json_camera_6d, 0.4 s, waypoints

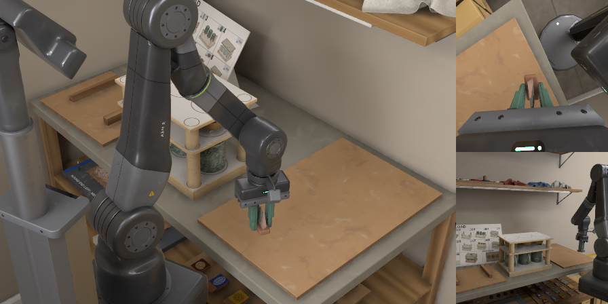R 73 158 1557, -1 81 58, -95 18 -26, 25. Base. Camera 1142, 1 -81 -58
{"arm": {"position": [0.073, 0.158, 1.557], "rotation": [0.316, 0.555, -0.769, -0.949, 0.179, -0.261], "gripper": 0.025}, "base": [0.000, 0.000, 0.000]}

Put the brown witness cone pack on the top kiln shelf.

{"arm": {"position": [0.054, 0.077, 1.547], "rotation": [-0.127, 0.580, -0.805, -0.992, -0.083, 0.097], "gripper": 0.000}, "base": [0.000, 0.000, 0.000]}
